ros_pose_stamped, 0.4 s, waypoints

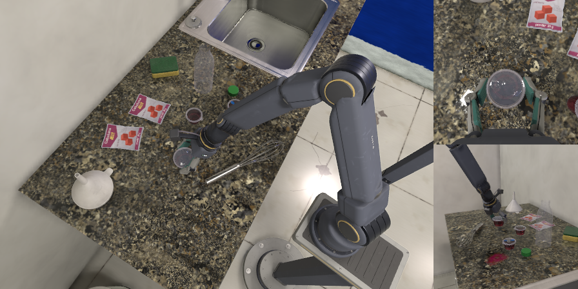R 557 75 31, 37 38 -85, 71 -70 0, 67. Camera 318 311 821, 22 -38 -90, -79 -61 7
pose: {position: {x: 0.5575, y: 0.0750, z: 0.0311}, orientation: {x: -0.887, y: -0.371, z: -0.253, w: 0.106}}
gripper: {position: 0.0671}

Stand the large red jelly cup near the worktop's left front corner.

pose: {position: {x: 0.5453, y: 0.0909, z: 0.0711}, orientation: {x: -0.888, y: -0.370, z: -0.252, w: 0.103}}
gripper: {position: 0.0660}
